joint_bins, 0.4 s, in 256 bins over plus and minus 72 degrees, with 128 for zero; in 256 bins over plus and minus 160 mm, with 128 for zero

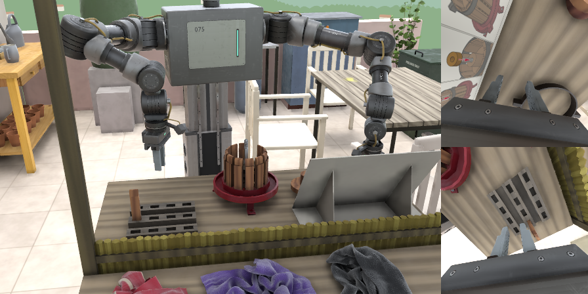R joints 103 36 -124 120 -62 -4 -74, 439 -263 208, 0 1 -100, 90 -43 0, 24. L joints 79 56 -122 87 -48 -4 -142, 455 479 50, 0 0 -100, -99 -12 0, 48. Torso joints 867. Base. Camera 1662 -349 802, -89 21 -41, 23 97 -2

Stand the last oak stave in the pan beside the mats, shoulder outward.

118 144 128 113 130 126 73 55 128 128 128 128 128 128 128 112 129 128 128 128
